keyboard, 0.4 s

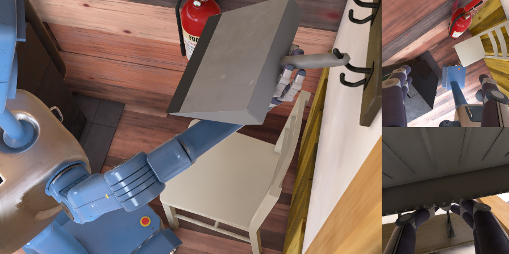R 127 693 468, 25 -94 -23, -27 16 -95, 16, tips 0 -17 145, 12 15 147, -12 17 147. L -346 930 1041, 7 100 6, 65 0 -76, 126, tips 0 75 146, 12 -74 147, -12 -74 147. Camera 2372, -7 89 45, 100 8 0

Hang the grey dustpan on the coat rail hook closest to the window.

R> d1 f2 s1 x15
